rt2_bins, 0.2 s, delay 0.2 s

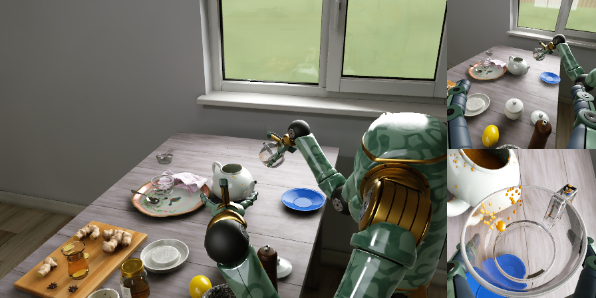R 399 -447 174, 57 -40 -72, -5 -89 45, 75, tips 0 -42 97, 0 44 96. L 333 158 375, 32 -94 -13, -95 -32 2, 83, tips 0 50 96, 0 -49 97. Camera 88 799 786, 33 -85 -41, -94 -35 -5

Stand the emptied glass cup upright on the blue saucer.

0 114 129 120 141 107 111 71 128 128 128 128 128 128 128 128 128 128 128 128 0 128 128 128 128 128 128
